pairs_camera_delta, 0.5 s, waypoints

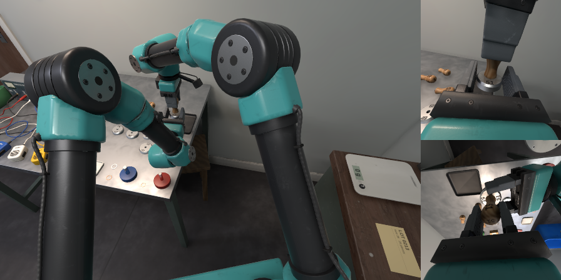R -136 -146 759, 0 67 75, -12 74 -66, 33. L -137 -108 790, 12 -86 50, 99 9 -7, 51. Camera 699, 0 -66 -75

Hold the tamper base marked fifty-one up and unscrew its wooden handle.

R: position x=+0 y=+0 z=+0 rotation rx=+0.0 ry=-40.3 rz=-45.3 grip=-10 | L: position x=-1 y=+0 z=+0 rotation rx=+0.1 ry=+0.2 rz=-0.2 grip=-11
